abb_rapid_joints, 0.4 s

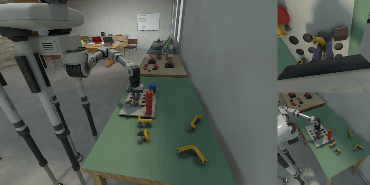R joints -88 95 103 137 96 77 41, 546 117 50, 1 0 -100, -100 1 -1, 15. Torso joints 628. Base. Camera 664 -664 538, -11 87 -47, 99 10 -3
MoveAbsJ [-87.9,95.2,102.7,136.9,96.3,77.4,41.2], vmax, fine, tool0;
g_MoveTo 14.7;
Set_torso [628.5];
Set_base [0.0,0.0,0.0];

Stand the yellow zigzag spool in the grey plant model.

MoveAbsJ [-87.6,95.2,102.8,136.6,96.0,77.5,41.4], vmax, fine, tool0;
g_MoveTo 26.7;
Set_base [-0.1,0.0,0.0];
